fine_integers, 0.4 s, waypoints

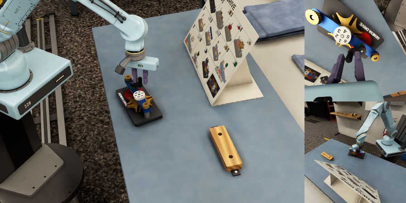R 564 157 102, 3 -11 -99, -97 -25 0, 26. Camera 1344 -786 1064, -46 60 -66, 83 56 -7
56422,15697,10176,24260,-18772,1414,2633

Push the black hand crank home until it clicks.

56338,15652,10085,24751,-19325,31,2633
